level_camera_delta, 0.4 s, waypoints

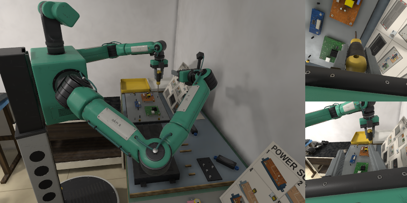R 136 303 941, -41 14 90, 91 0 41, 49. L 53 465 1309, 0 100 0, 92 0 38, 33. Base. Camera 684, 1 45 89, 100 -3 0

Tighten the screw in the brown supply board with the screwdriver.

R499499501500500500500 L469490508500501501467 B500500500
